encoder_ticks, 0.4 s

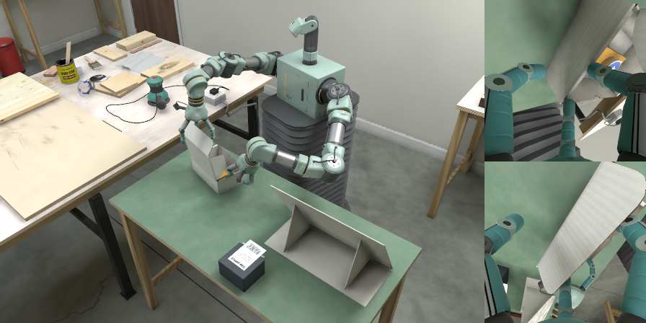R joints 112 -7 -107 33 -104 116 -1, 629 2 254, 9 -1 -100, -100 -1 -9, 111, tips 0 -64 147, 56 32 146, -55 32 146. L joints 66 42 -58 98 -117 98 -10, 513 131 77, 2 -53 -85, 86 -43 28, 58, tips 0 39 146, 30 -17 146, -35 -13 145. Torso joints 283. Base. Camera 1279 1291 1236, -44 -65 -62, -81 58 -4
3323,1973,835,2422,860,3369,2032,111,0,-64,147,56,32,146,-55,32,146,2801,2521,1385,3165,722,3167,1936,58,0,39,146,30,-17,146,-35,-13,145,283,0,0,2048

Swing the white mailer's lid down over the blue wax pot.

3325,2073,882,2688,863,3314,2223,111,0,-63,146,56,31,147,-55,32,147,2798,2514,1368,3155,706,3171,1943,58,0,37,146,31,-18,146,-32,-18,146,283,0,0,2048
